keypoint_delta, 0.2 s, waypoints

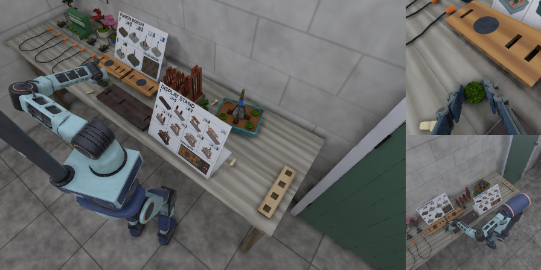R -630 992 1094, -24 78 58, 92 0 39, 40. Base. Camera 1026, -1 82 57, 100 1 0

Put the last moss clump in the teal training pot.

R502486498509499505491499497 B500500500
